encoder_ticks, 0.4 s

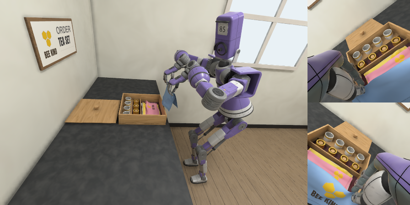R joints 123 48 -84 133 62 -91 84, 452 -104 228, 1 0 -100, 100 0 1, 0, tips 15 39 124, 21 52 126, 3 48 125, -13 48 122. L joints 110 40 -70 132 57 -103 81, 453 83 228, 0 1 -100, -100 0 0, 0, tips 18 -48 123, 21 -61 125, 4 -51 125, -13 -52 122. Torso joints 407. Base. Camera 713 968 648, -13 -86 -49, -99 10 10
3450,2595,1093,3567,2755,1010,3007,0,15,39,124,21,52,126,3,48,125,-13,48,122,3304,2506,1249,3545,2699,878,2974,0,18,-48,123,21,-61,125,4,-51,125,-13,-52,122,407,0,0,2048

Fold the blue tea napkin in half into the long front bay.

3450,2594,1093,3567,2756,1010,3007,0,17,52,118,20,42,122,4,43,123,-13,48,122,3304,2506,1249,3545,2700,878,2974,0,17,-58,119,21,-56,123,5,-47,123,-13,-52,122,407,0,0,2048
